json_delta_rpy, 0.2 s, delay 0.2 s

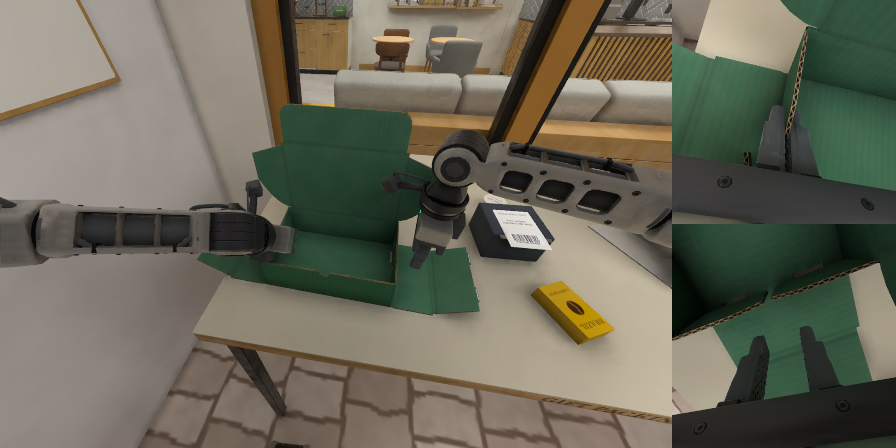R 450 -122 70, 4 5 -100, 97 -25 2, 30. L 505 162 33, 67 -8 -74, -11 -99 0, 2. Base. Head 5 43. Camera 121 7 444, 73 6 -68, 9 -100 0

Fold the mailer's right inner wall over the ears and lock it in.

{"right": {"position": {"x": -1.4, "y": -15.5, "z": 11.8}, "rotation": {"roll": 2.4, "pitch": -1.6, "yaw": -7.9}, "grip": 0.09}, "left": {"grip": 0.00}}
